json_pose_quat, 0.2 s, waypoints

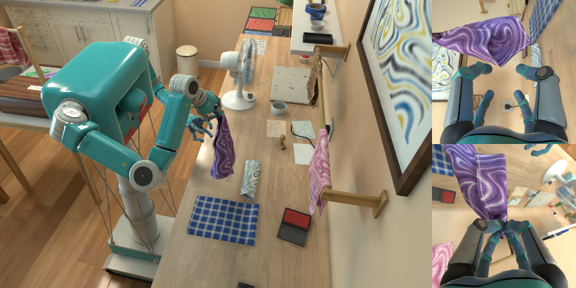R 475 -52 1334, 36 50 -79, 28 75 60, 3, tips 0 -8 121, 2 0 118, 0 9 121, -10 0 122. L 383 115 1071, 76 -65 2, -44 -54 -72, 56, tips 0 35 124, 34 0 124, 0 -35 123, -35 0 123. Base. Camera 669 -909 2011, -16 71 -69, 98 22 -1
{"right": {"position": [0.475, -0.052, 1.334], "rotation": [0.132, 0.196, 0.925, 0.298], "gripper": 0.003, "thumb": [0.000, -0.008, 0.121], "index": [0.002, 0.000, 0.118], "middle": [0.000, 0.009, 0.121], "ring": [-0.010, 0.000, 0.122]}, "left": {"position": [0.383, 0.115, 1.071], "rotation": [0.036, -0.509, 0.479, -0.714], "gripper": 0.056, "thumb": [0.000, 0.035, 0.124], "index": [0.034, 0.000, 0.124], "middle": [0.000, -0.035, 0.123], "ring": [-0.035, 0.000, 0.123]}, "base": [0.000, 0.000, 0.000]}

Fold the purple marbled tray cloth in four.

{"right": {"position": [0.478, -0.052, 1.335], "rotation": [0.115, 0.255, 0.913, 0.296], "gripper": 0.000, "thumb": [0.000, 0.001, 0.116], "index": [-0.007, 0.000, 0.112], "middle": [0.000, -0.007, 0.112], "ring": [0.007, 0.000, 0.112]}, "left": {"position": [0.383, 0.107, 1.069], "rotation": [0.037, -0.503, 0.468, -0.725], "thumb": [0.000, 0.034, 0.123], "index": [0.034, 0.000, 0.123]}}
